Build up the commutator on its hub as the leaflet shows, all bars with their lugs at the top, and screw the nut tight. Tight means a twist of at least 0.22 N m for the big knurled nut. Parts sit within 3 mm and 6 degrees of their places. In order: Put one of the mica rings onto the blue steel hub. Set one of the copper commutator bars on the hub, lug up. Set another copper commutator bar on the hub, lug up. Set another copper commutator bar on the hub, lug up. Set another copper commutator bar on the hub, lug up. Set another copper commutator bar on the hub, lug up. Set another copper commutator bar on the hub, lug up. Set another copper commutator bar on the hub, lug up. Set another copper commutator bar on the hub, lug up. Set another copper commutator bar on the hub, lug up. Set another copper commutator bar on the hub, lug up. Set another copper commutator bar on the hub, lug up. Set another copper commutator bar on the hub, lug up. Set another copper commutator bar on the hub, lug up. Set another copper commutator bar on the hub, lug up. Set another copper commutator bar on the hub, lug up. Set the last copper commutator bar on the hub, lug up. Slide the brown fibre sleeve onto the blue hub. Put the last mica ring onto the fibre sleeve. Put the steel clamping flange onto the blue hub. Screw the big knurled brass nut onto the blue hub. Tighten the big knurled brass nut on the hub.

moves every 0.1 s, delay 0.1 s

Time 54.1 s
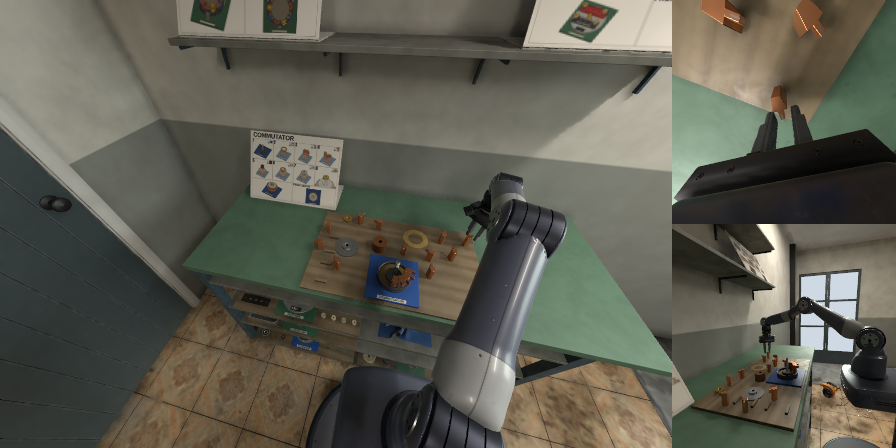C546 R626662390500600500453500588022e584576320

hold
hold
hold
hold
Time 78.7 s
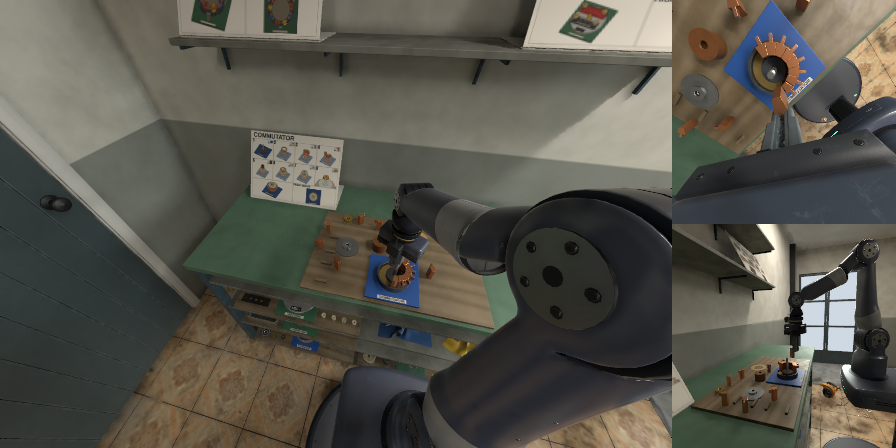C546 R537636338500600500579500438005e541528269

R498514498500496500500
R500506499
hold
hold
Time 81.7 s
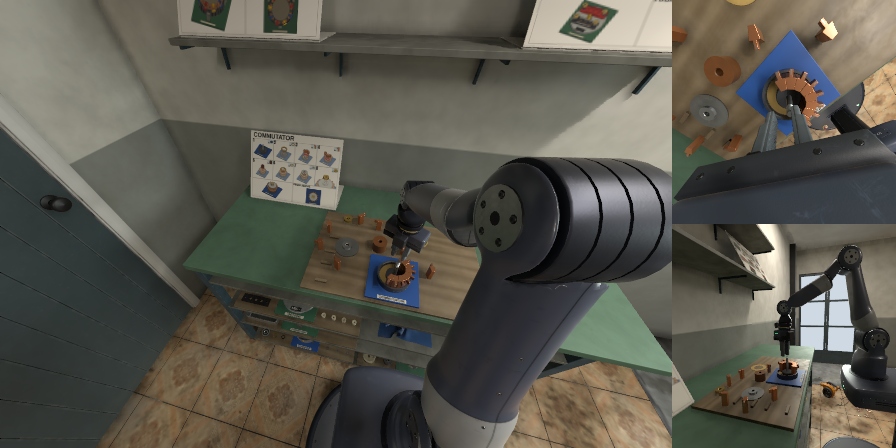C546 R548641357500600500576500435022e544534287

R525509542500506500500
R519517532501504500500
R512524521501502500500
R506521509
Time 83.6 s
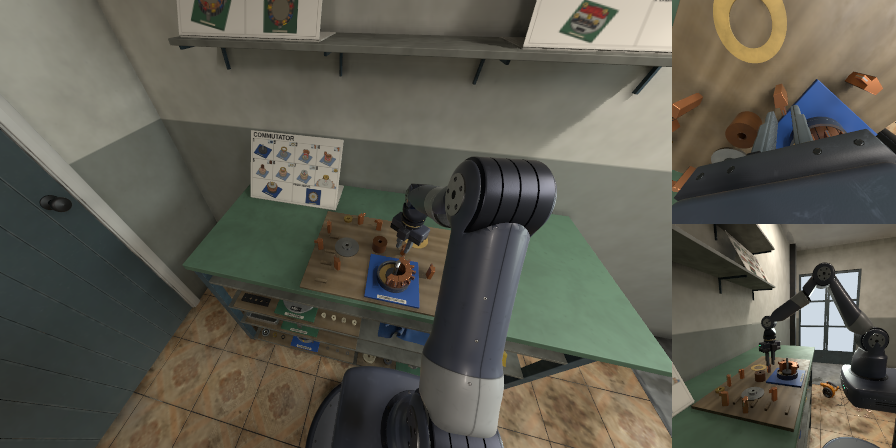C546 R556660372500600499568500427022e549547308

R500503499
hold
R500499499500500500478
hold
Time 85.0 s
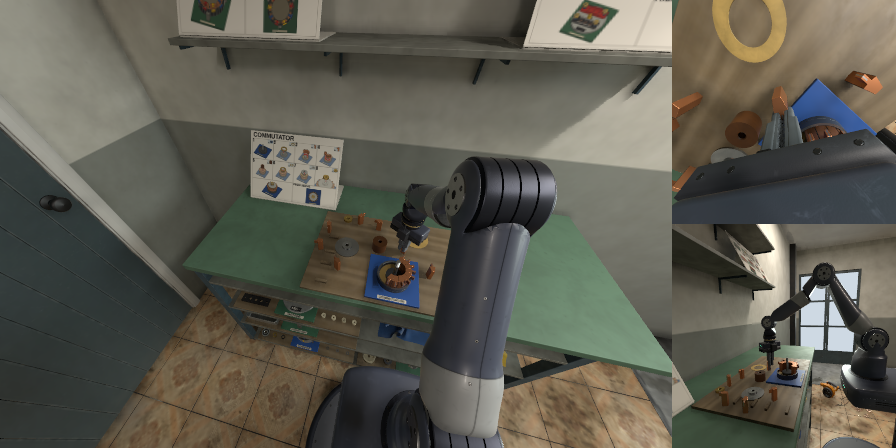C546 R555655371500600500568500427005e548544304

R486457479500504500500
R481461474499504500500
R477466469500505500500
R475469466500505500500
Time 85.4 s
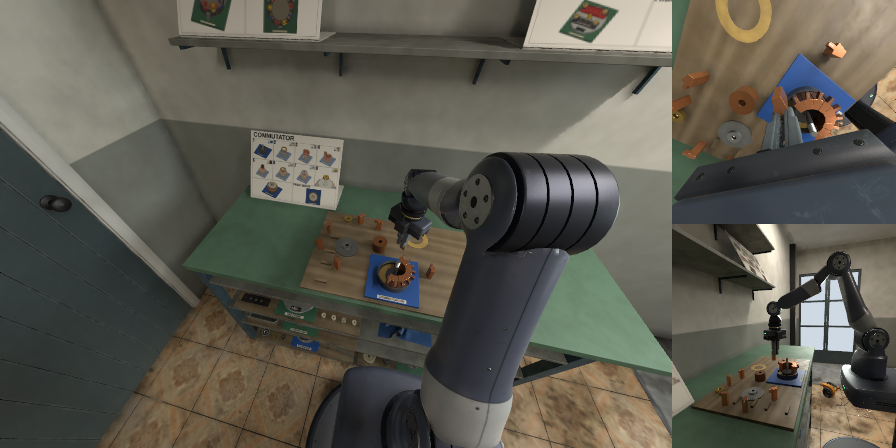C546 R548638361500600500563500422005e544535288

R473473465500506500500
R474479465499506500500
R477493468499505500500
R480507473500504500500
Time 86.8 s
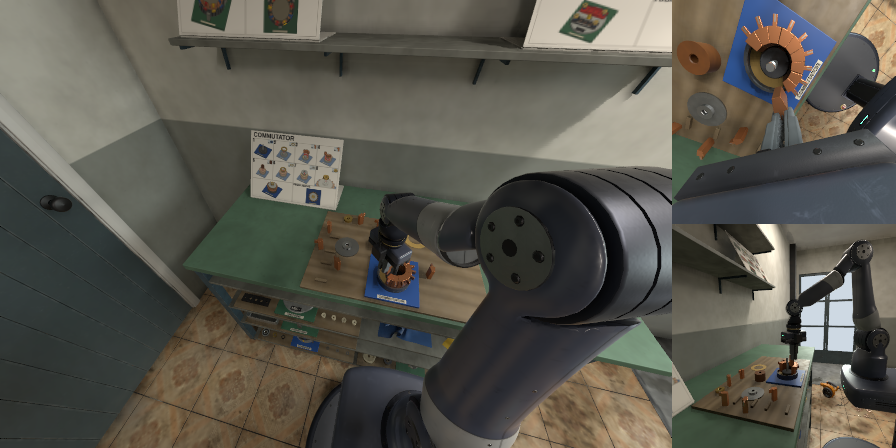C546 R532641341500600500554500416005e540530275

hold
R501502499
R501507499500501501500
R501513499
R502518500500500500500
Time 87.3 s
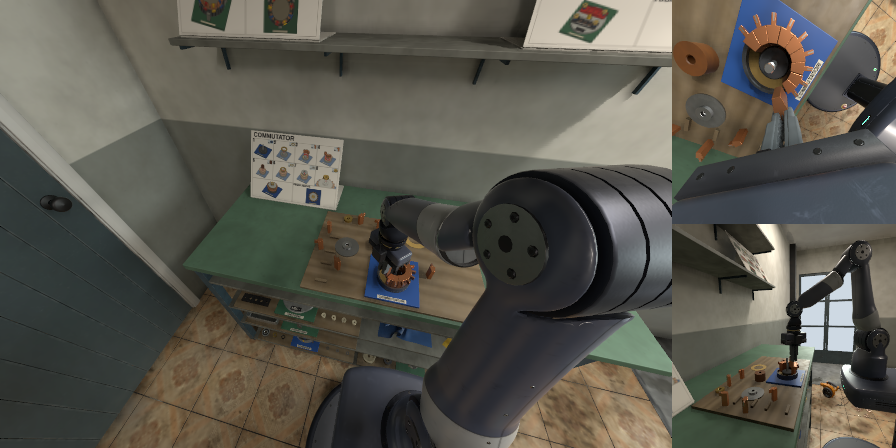C546 R533645341499600500553500415005e540530277

R502518500
R503516499
R502514499
R501512500
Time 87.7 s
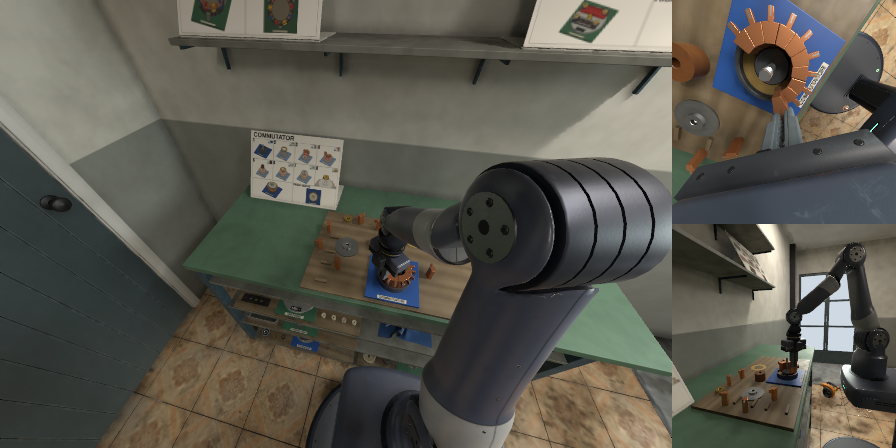C546 R533652341500600500553500415005e539532283

R500510500
R500508499500500500510
R501504499500500500506
hold
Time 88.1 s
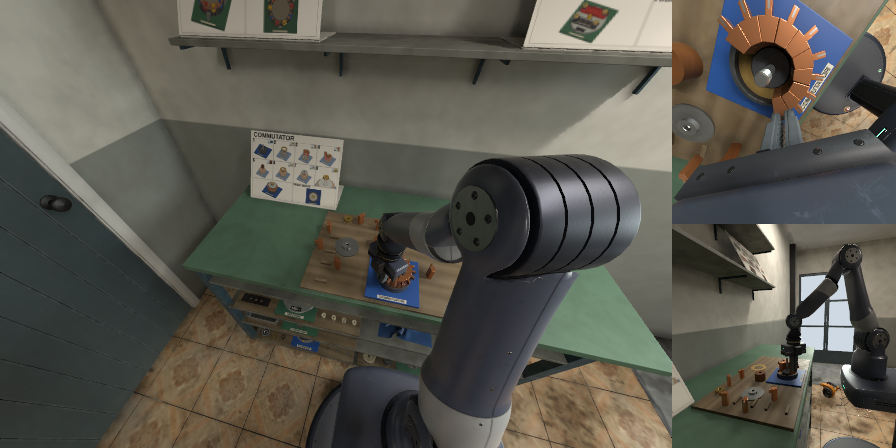C546 R533656341500600499553500415011e539533286

hold
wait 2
R500488499
R498478501500501500511
R485483511500504500500
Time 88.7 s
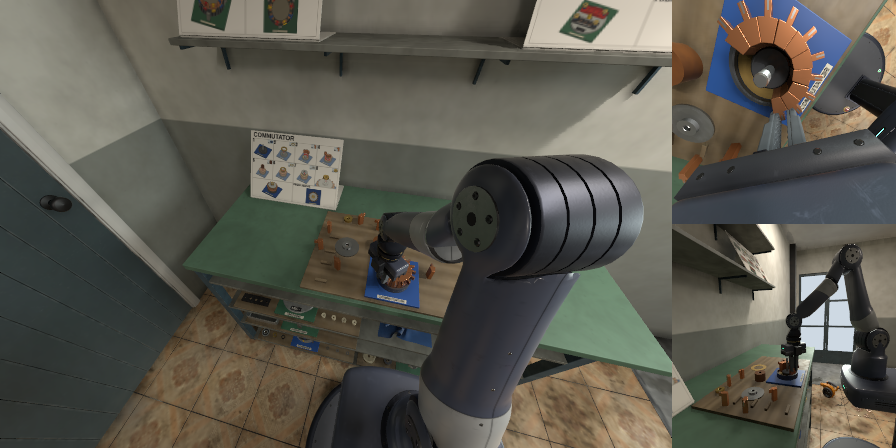C546 R533653341500600500553500415011e539532282

R471495522500507500500
R462502529500509500500
R458502531500510500500
R456501532500511500500
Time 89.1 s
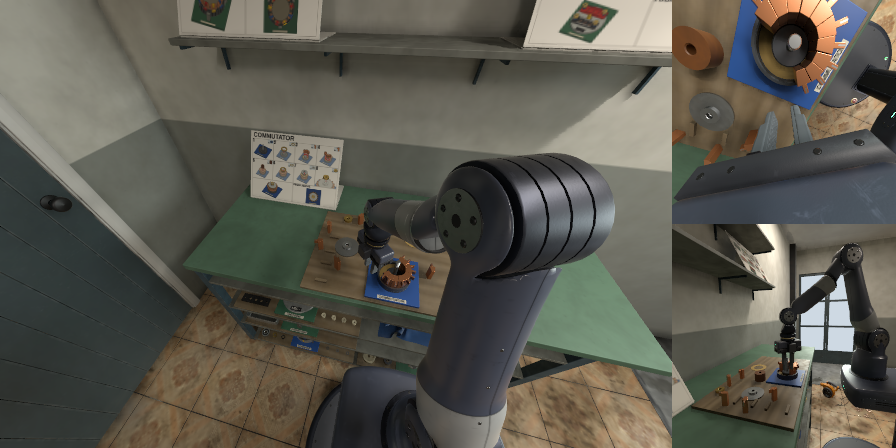C546 R520650351500600499543499410022e533536291

R456501532501511501500
R457502532501511501500
R456502532500511500500
R456501532500511500500
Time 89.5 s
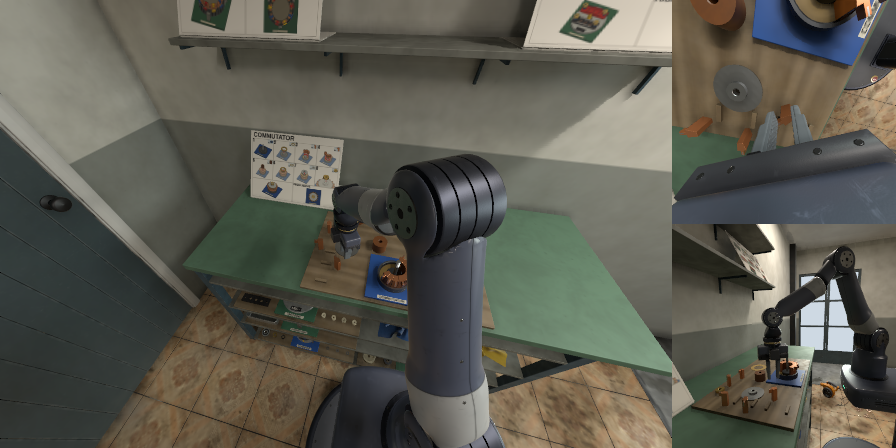C546 R501651365500600500527499404022e523545302

R458501531500510501500
R464501527501509501500
R469501523501508500500
R479500515501505500500
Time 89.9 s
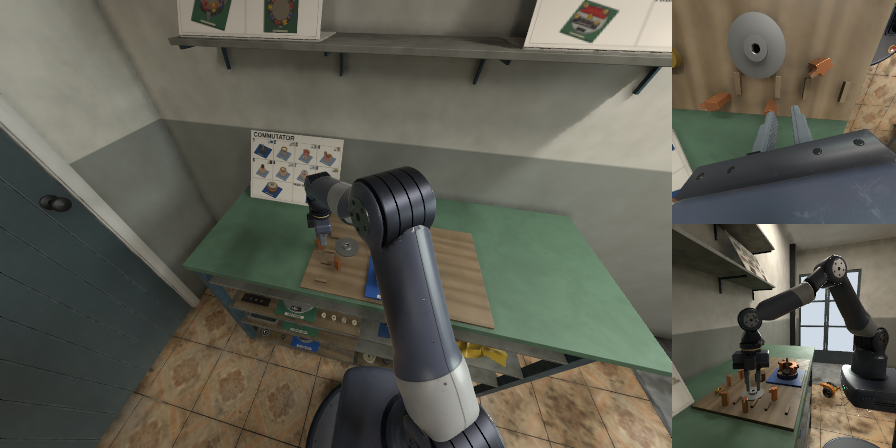C546 R483652378501600499513499401022e514555311

R487500509500503501500
hold
R500499500
hold
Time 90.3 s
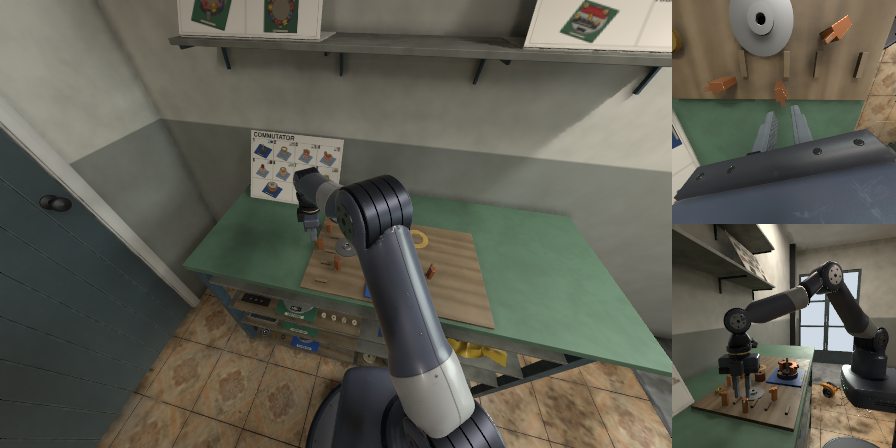C546 R478653382500600499509499400022e512558313

hold
hold
R501506499501499500500
R501514499
R501517499500499500500
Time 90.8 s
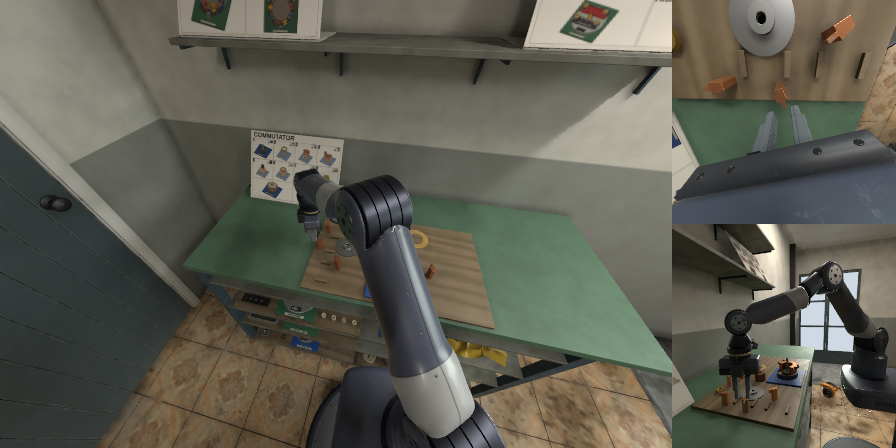C546 R478656382500600500510500400022e512559314

R500516500
R501512499
R501507499
R501502499
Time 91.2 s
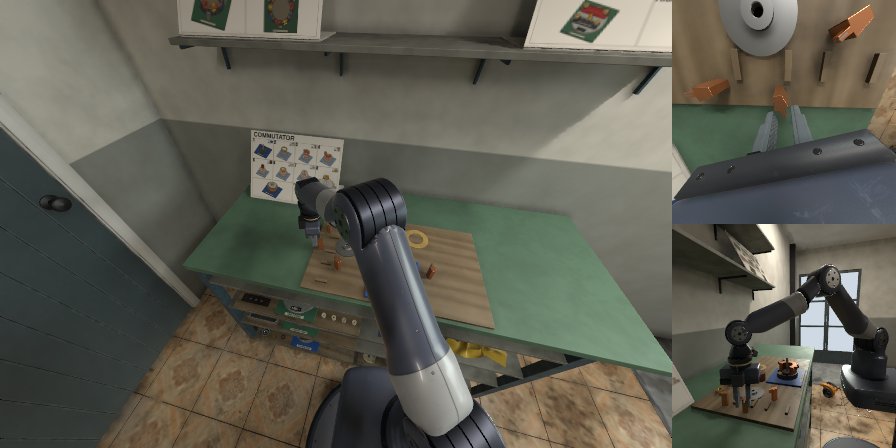C546 R478661382500600500510500401022e511561315

hold
hold
R500499499500500500478
hold
hold
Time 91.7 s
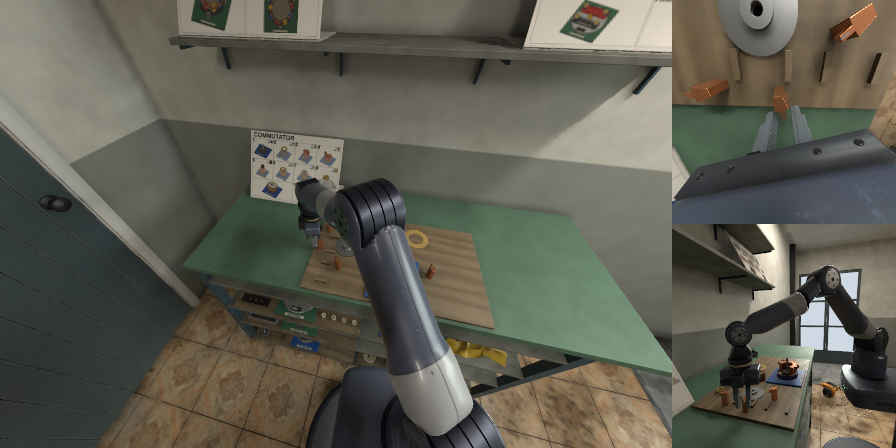C546 R478661382500600500510500401013e511561315

hold
hold
R501499499
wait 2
R501491499
R502480498
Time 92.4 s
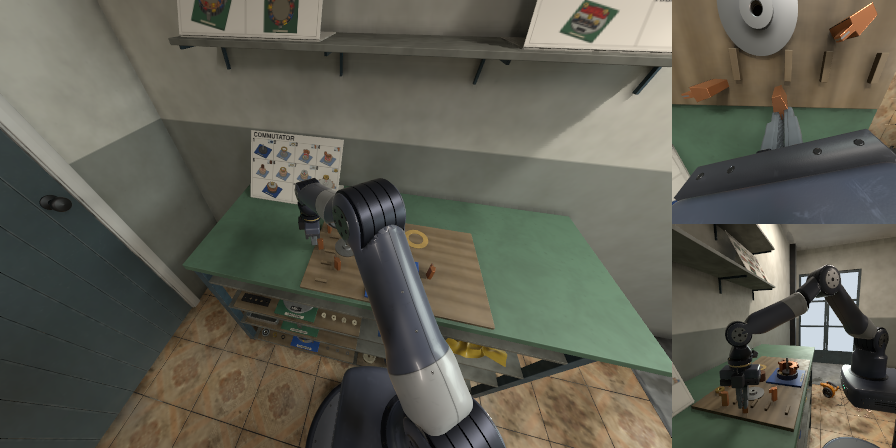C546 R478661382500600500510499401005e511561315

R508467495
R516461489500499500500
R528468480
R539480472500499500500
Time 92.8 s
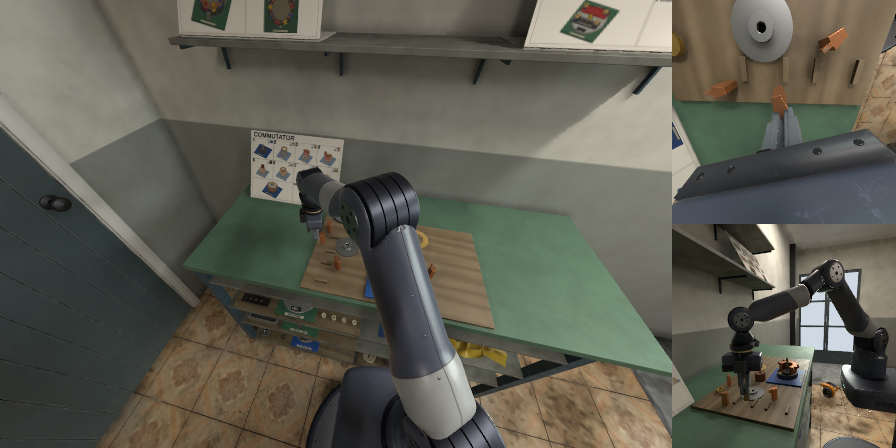C546 R483648379500600500511500401005e517551308

R546488469500498500500
R546491469
R546492469500498499500
R546492468500498499500
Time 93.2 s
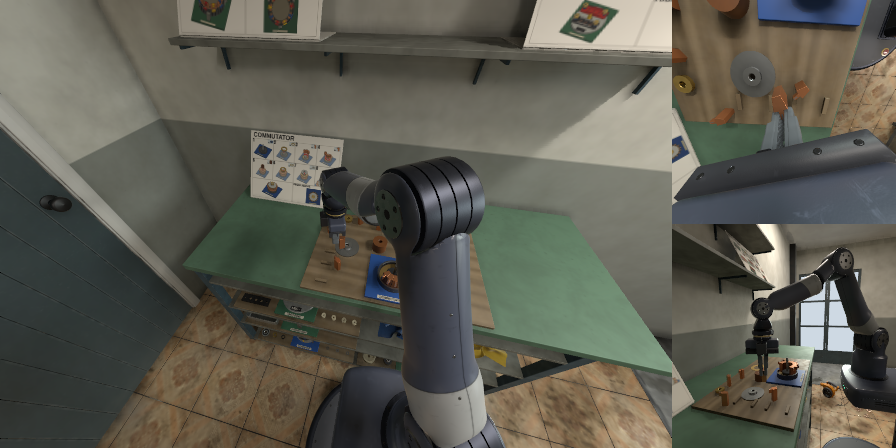C546 R502643366499600500513500401005e528539295

R547491468499498499500
R546492469499498500500
R541494473
R535497476500499499500
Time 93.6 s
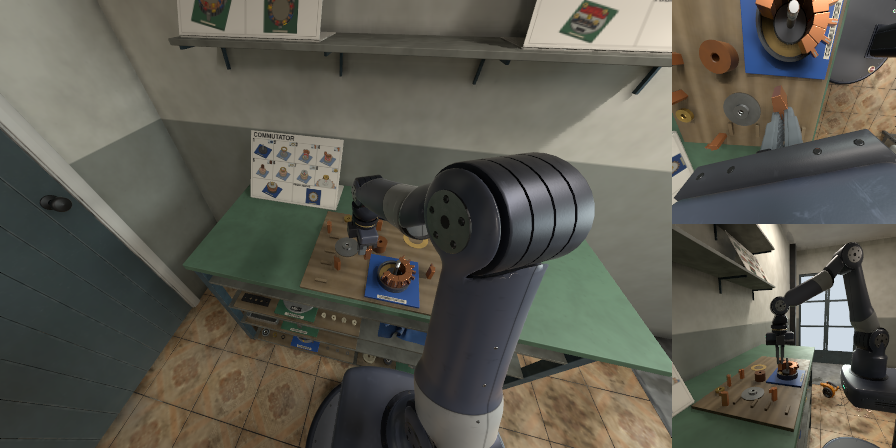C546 R522640353499600500516500401005e537532283

R523502484
R512505492
R505504497
R502501499
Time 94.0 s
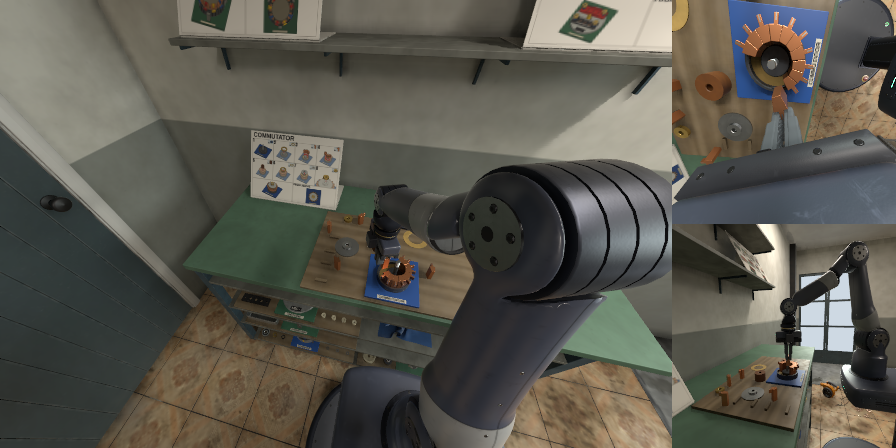C546 R530641347500600500517500401005e539531280

hold
hold
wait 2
R500502499500499501500
R499507499
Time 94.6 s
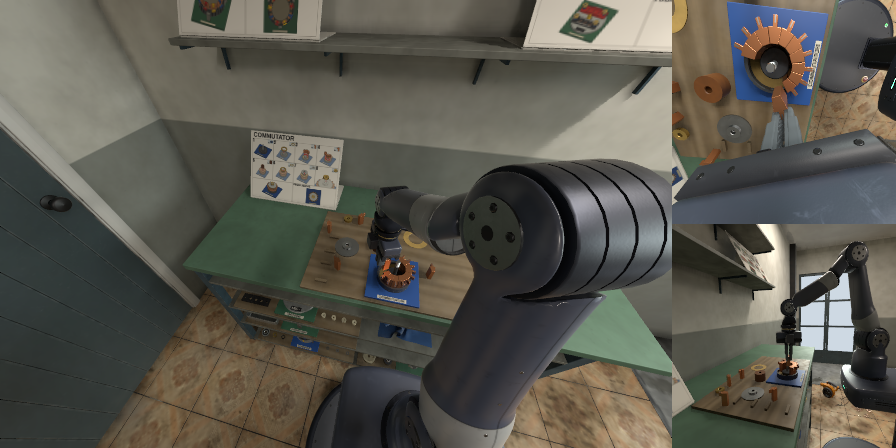C546 R530642347500600500517500402005e539531280

R500513499
R502518499
R503518499
R503516499
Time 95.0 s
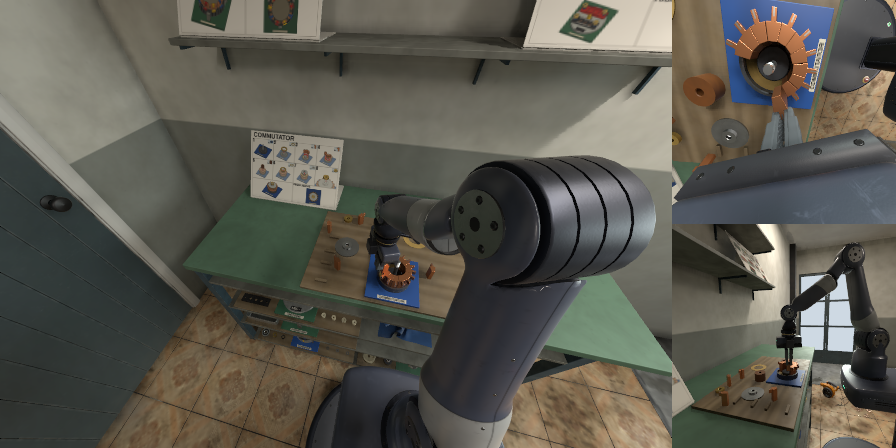C546 R531649347499600499518500402005e539533285

R502514498
R501512498
R500510499
R500508500500500500510
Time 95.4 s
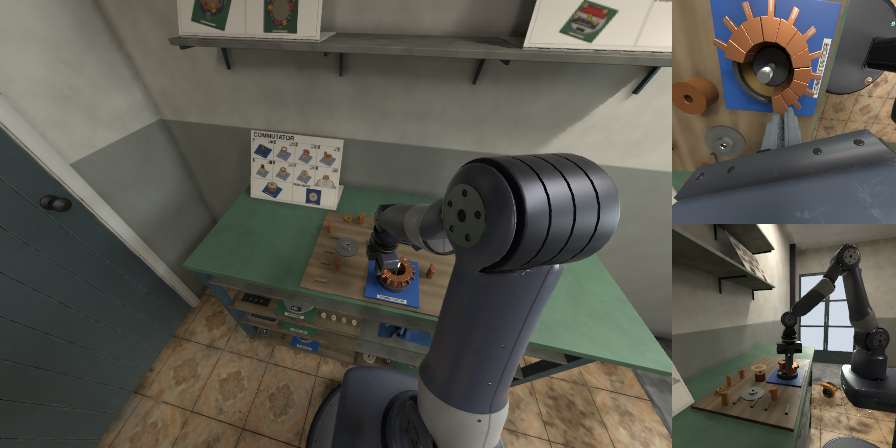C546 R531655346499600500518500402005e538535288

R501504500500500500506
hold
hold
hold
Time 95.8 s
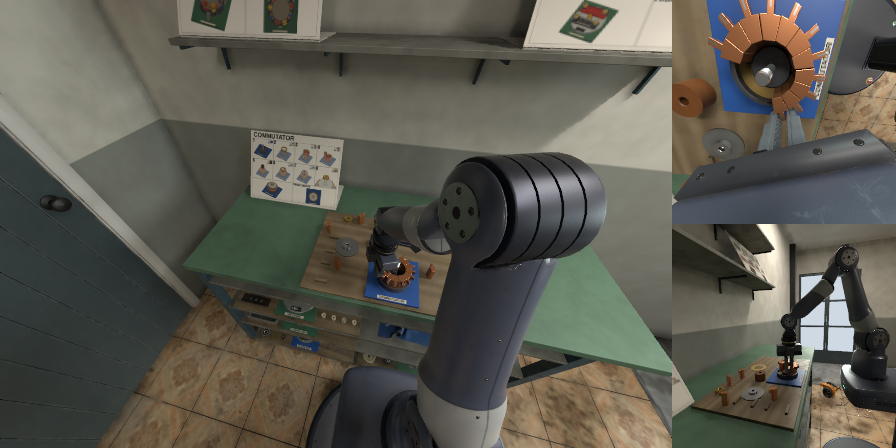C546 R531656347499600499518500402011e538535289

hold
R500487499
R499477500500502500511
R490483505501511500500
R479496511500520500500
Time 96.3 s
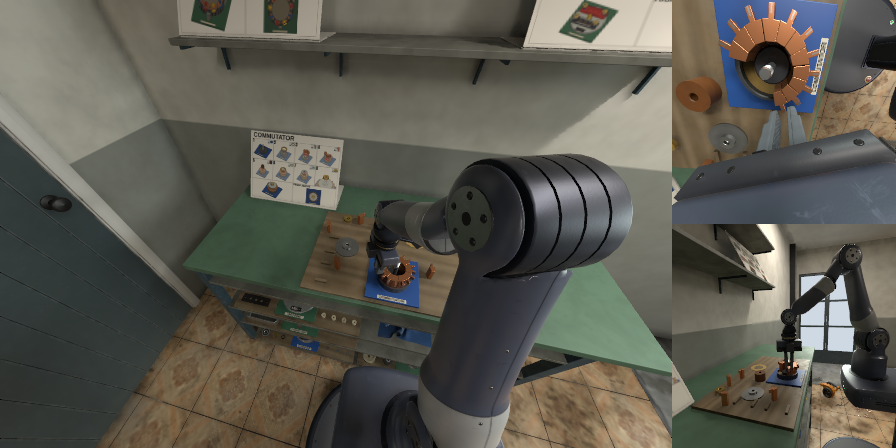C546 R529650348500600500510500401022e538533286

R471502515500528500500
R467503517500534500500
R465502518500535500500
R465502518500535501500
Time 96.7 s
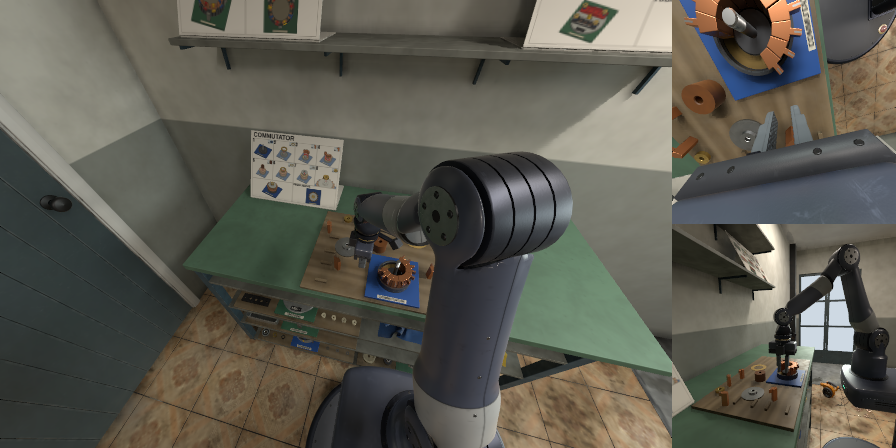C546 R515651355500600500464500407022e532537292

R466502518500535501500
R468502517500533500500
R473502514500528500500
R479501511500522501500
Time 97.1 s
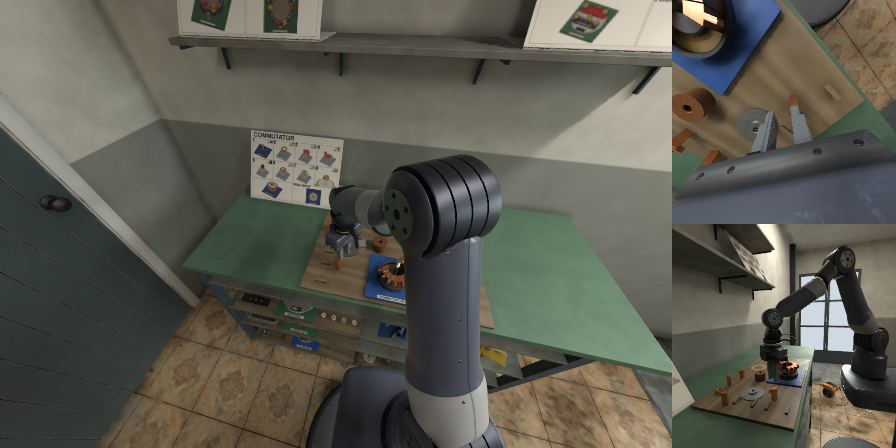C546 R501652362501600499425500434022e525542299

R486500507500515501500
R492500504500509500500
R497499501501504500500
hold
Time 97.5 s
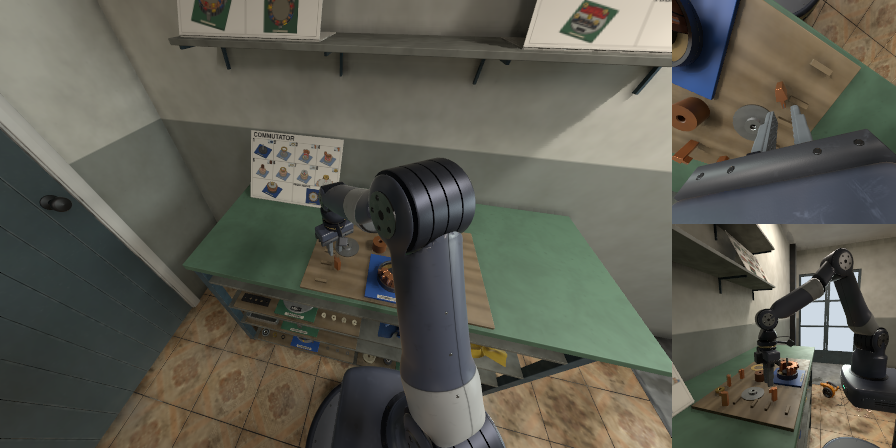C546 R496652365501600499415500447022e523544301

R501499499
hold
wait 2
R501507499500501500500
R501515499
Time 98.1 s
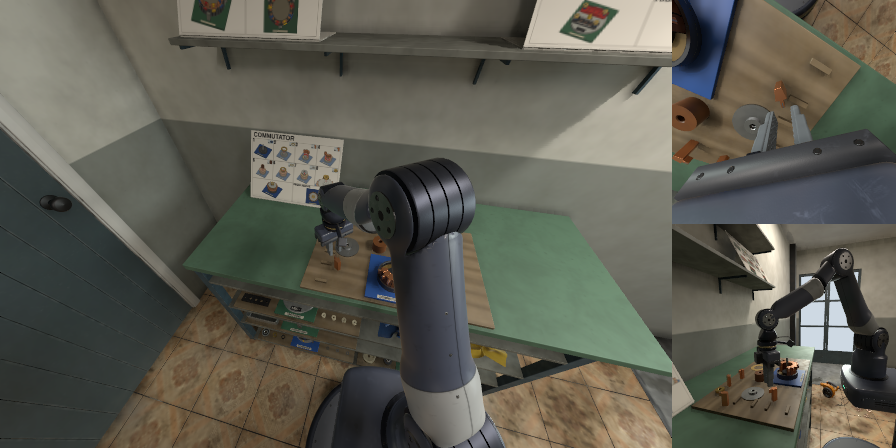C546 R496654365500600500415500447022e522544301

R501518499500501501500
R501516500
R501512500500500500500
R501507499
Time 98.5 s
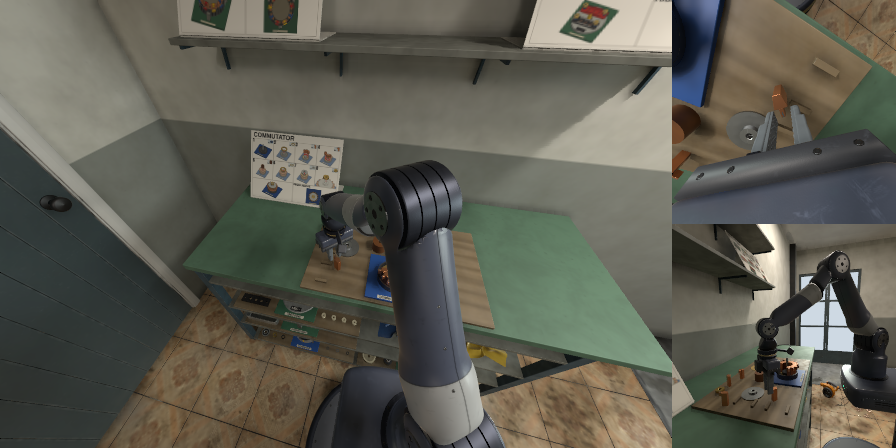C546 R497661365500600500415500448022e521547305

R501503499
hold
hold
R501499499500500500478
hold
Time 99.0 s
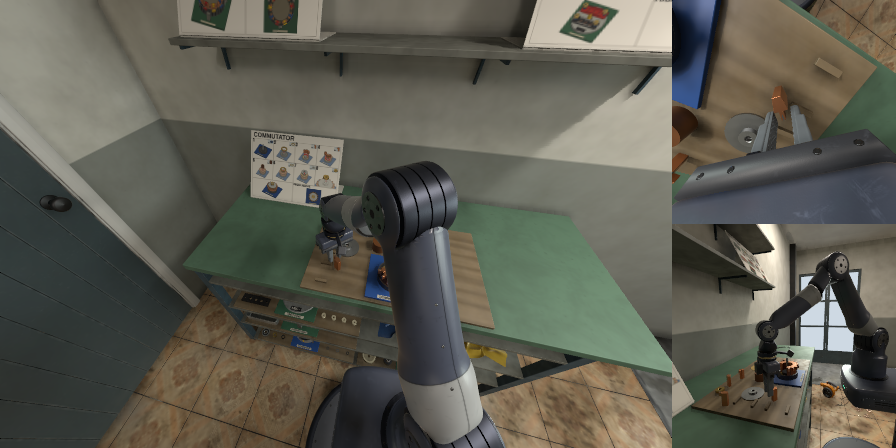C546 R497662365500600500415500448022e521547305

hold
hold
hold
hold
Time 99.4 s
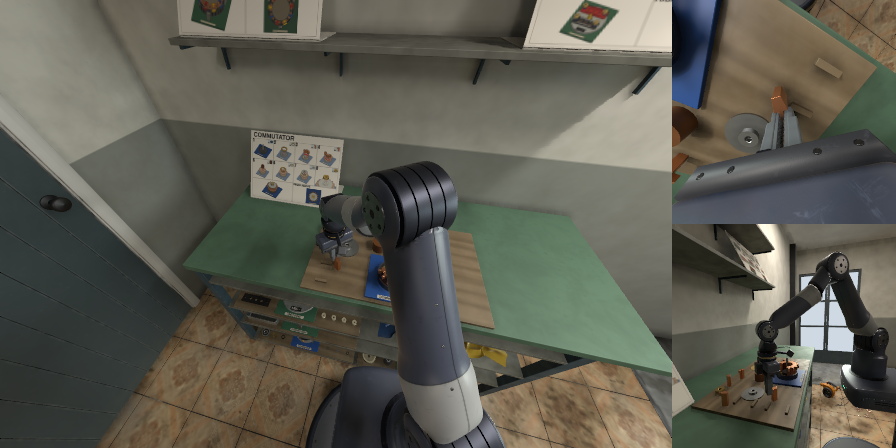C546 R497662365500600499415500448005e521547305

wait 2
R501491499
R504482498500497500500
R515472494500490500500
R527466490500483500500
R537468486500476500500
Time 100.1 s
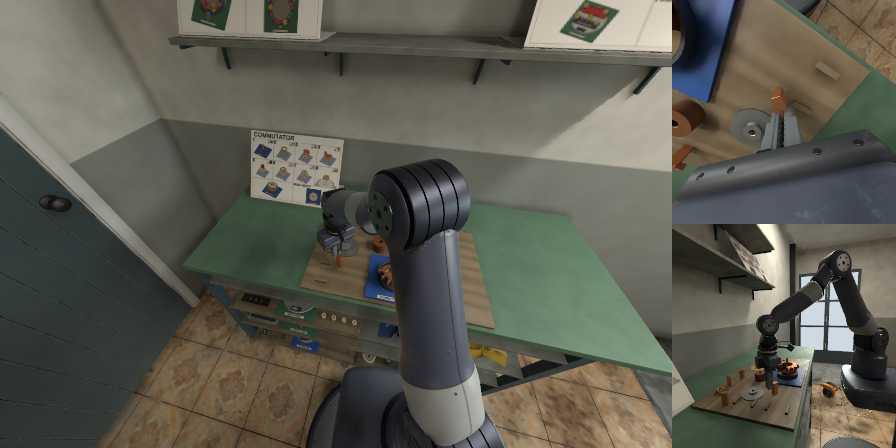C546 R501653363500600500421500439005e526542298

R543474484500471500500
R545480483500470500500
R545484484500471500500
R538489486500475499500
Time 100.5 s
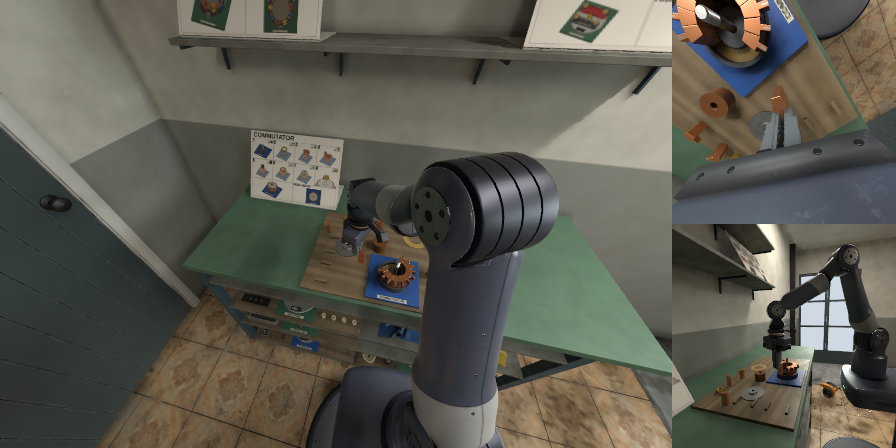C546 R519643357499600500453500412005e535535288

R529493489500480499500
R520498493500487499500
R512502496500493500500
R505502498
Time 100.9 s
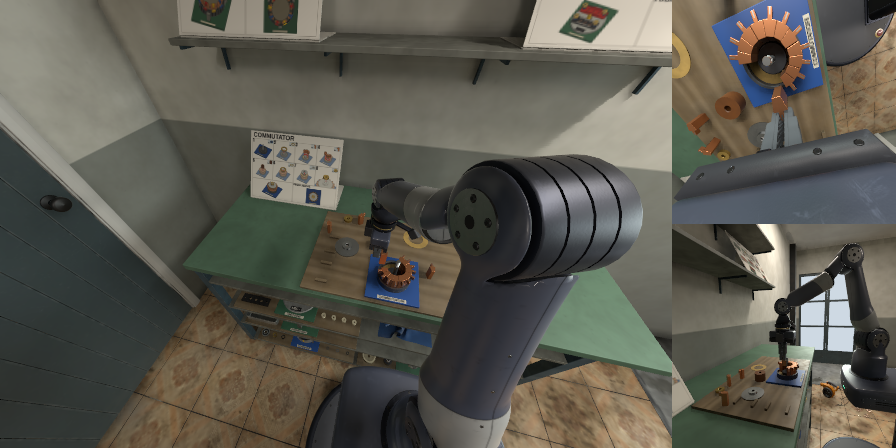C546 R530641353500600500477500403005e539533284

R502500499500499500500
hold
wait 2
R500503499
R500507499
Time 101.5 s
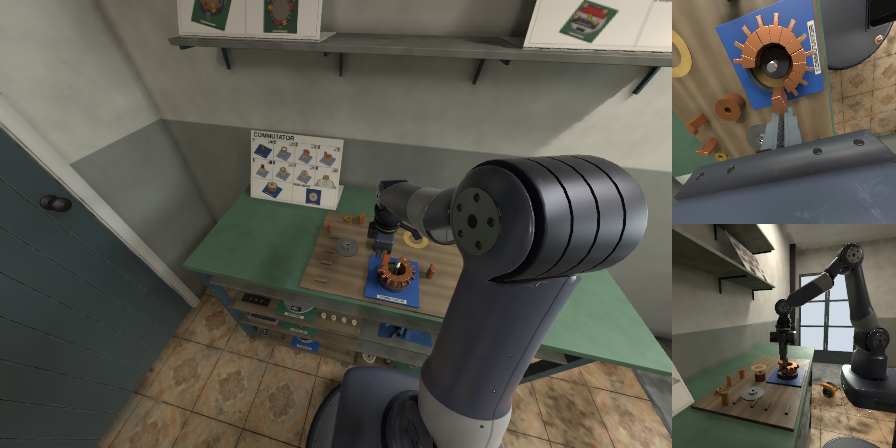C546 R531641353499600500479500402005e539533285

R501513499
R501518499
R502519498
R502516498
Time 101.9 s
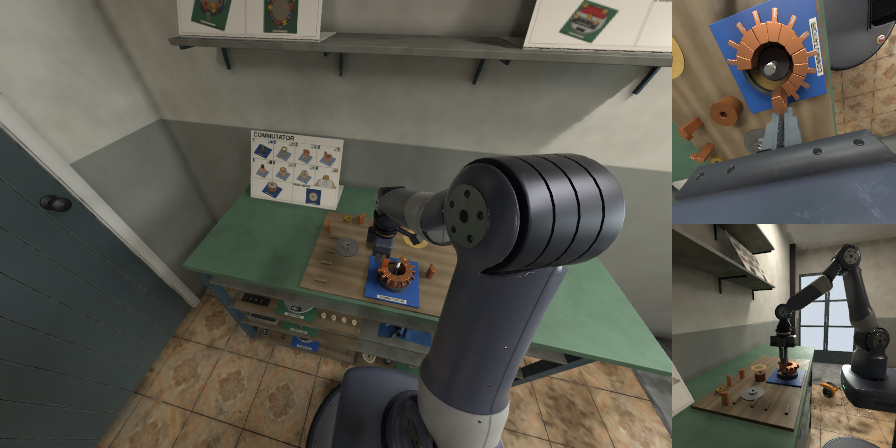C546 R531648353499600500479500402005e538535289

R502513498
R501512499
R500509499
R500508499500500500510
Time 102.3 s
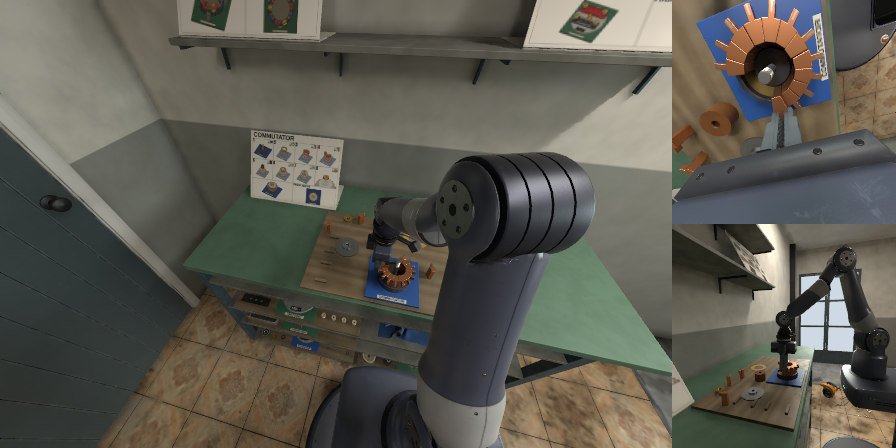C546 R531654352499600500479500402005e538536292

R501504499500500500506
R501501499
hold
hold
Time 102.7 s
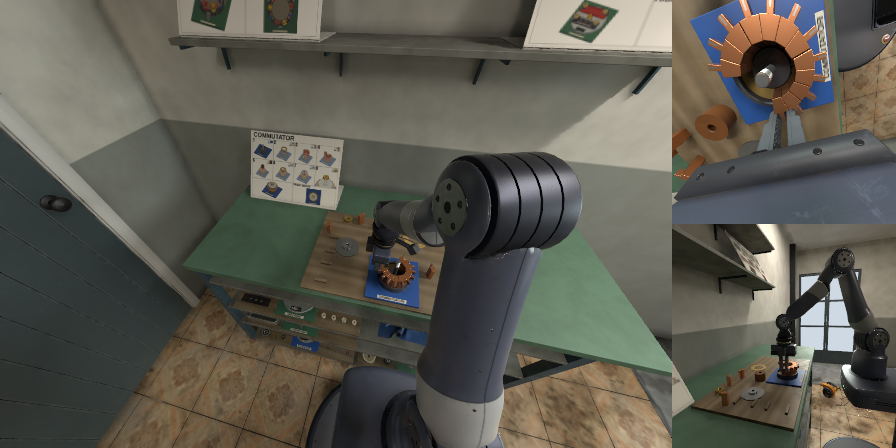C546 R531656352500600500478500402011e538537293

hold
R500487499
R501477502500500500511
R502483518500502500500
R504496537500504500500
